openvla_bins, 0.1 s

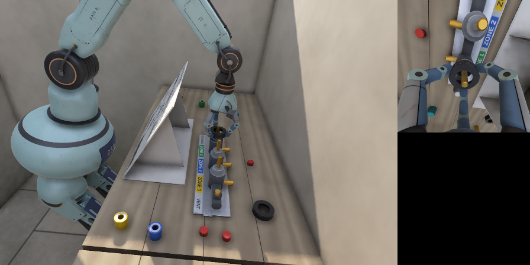R 69 -6 814, -8 84 53, -94 -25 25, 51, tips 0 -33 146, 30 17 146, -29 16 146. Base. Camera 521, 8 -84 -53

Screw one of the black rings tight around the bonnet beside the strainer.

128 128 128 128 128 128 65 128 128 128 128 128 128 128 128 128 128 128 128
